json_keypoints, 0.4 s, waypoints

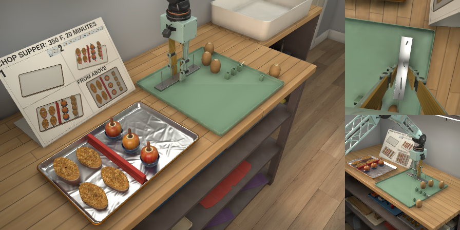R 967 28 33, 0 0 -100, 100 0 0, 39. Camera 211 810 728, 54 -53 -65, -71 -71 -1
{"arm": {"points": [966.4, 27.5, 153.3, 937.0, 27.8, 33.2, 996.2, 27.9, 33.3]}}

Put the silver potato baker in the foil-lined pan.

{"arm": {"points": [952.0, 53.4, 181.8, 926.3, 57.2, 61.8, 977.5, 49.1, 61.7]}}
